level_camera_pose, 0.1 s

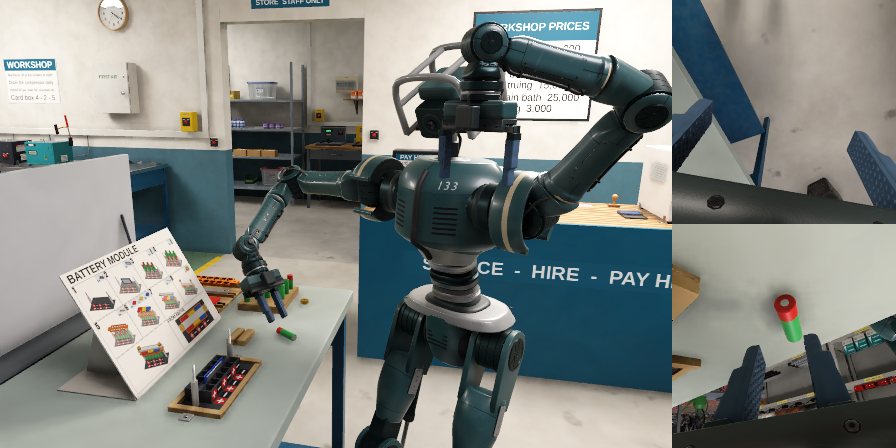R -155 554 1254, 45 76 -46, 70 1 71, 33. L 235 116 845, 0 100 0, 68 0 -73, 110. Base. Camera 610, 0 23 97, 100 -1 0
R461639563545576454570501571033 L559529461500600500568500427110 B500500500

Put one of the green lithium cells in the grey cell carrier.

R463643564545576454571501571033
